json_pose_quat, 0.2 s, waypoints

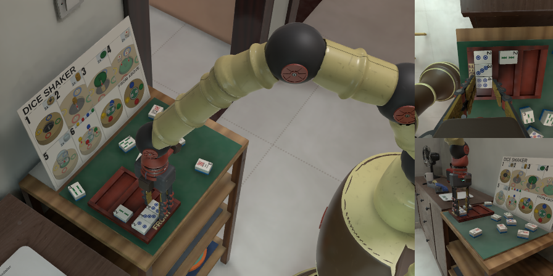R 609 185 49, 0 0 -100, 99 -14 0, 41. Camera 197 887 1396, 23 -56 -79, -90 -42 4
{"arm": {"position": [0.609, 0.185, 0.049], "rotation": [0.001, 0.754, 0.657, 0.000], "gripper": 0.041}}

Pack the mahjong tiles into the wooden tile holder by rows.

{"arm": {"position": [0.609, 0.185, 0.048], "rotation": [0.000, 0.756, 0.654, 0.004], "gripper": 0.048}}
